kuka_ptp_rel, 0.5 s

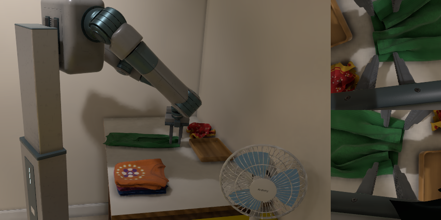R joints 42 26 -75 85 47 -66 6, 576 -98 814, 13 17 -98, 78 -62 0, 37. L joints 55 -2 -84 42 60 -69 -80, 654 -17 812, 0 0 -100, -79 62 0, 36. Torso joints 937. Base. Camera -534 -1301 1539, 62 72 -32, 77 -63 5

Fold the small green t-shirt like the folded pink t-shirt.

R: PTP_REL {A1 -0.63, A2 -0.78, A3 -0.06, A4 -2.54, A5 0.03, A6 1.56, A7 -1.29}
R: GRIP(33.0)
L: PTP_REL {A1 -0.78, A2 -2.17, A3 0.41, A4 -5.47, A5 0.17, A6 2.11, A7 -2.92}
